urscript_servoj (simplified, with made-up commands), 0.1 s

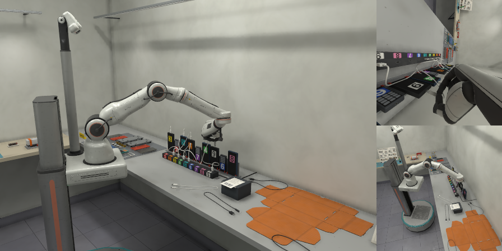R joints 6 54 65 -96 -89 23, 797 137 974, 59 48 -65, -69 71 -10, 0, tips 24 57 155, 27 75 157, 9 64 90, -15 60 80, -31 59 73. Torso joints 577. Base. Camera -27 -1579 1538, 34 91 -24, 94 -35 -1
servoj([0.1023, 0.9499, 1.1270, -1.6814, -1.5607, 0.4071])
rq_move(255)
set_thumb([0.024, 0.057, 0.155])
set_index([0.027, 0.075, 0.157])
set_middle([0.009, 0.064, 0.090])
set_ring([-0.015, 0.060, 0.080])
set_little([-0.031, 0.059, 0.073])
set_torso([0.577])
set_base([0.000, 0.000, 0.0000])

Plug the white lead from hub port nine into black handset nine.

servoj([0.0956, 0.9531, 1.1315, -1.6852, -1.5428, 0.4002])
set_thumb([0.025, 0.066, 0.150])
set_index([0.029, 0.065, 0.152])
set_middle([0.009, 0.064, 0.089])
set_ring([-0.015, 0.061, 0.079])
set_little([-0.030, 0.059, 0.073])
